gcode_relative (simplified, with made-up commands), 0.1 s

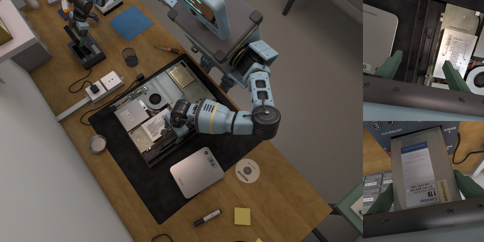R 542 -554 178, 57 -10 -81, 7 99 -7, 108. L 510 213 181, 29 -3 -96, -11 -99 -1, 80. Base. Camera 652 479 1237, -19 -25 -95, -75 67 -3

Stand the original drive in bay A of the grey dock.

T1 G91 G1 X1.5 Y1.7 Z-1.5 A0.0 B0.0 C0.0 S97.8
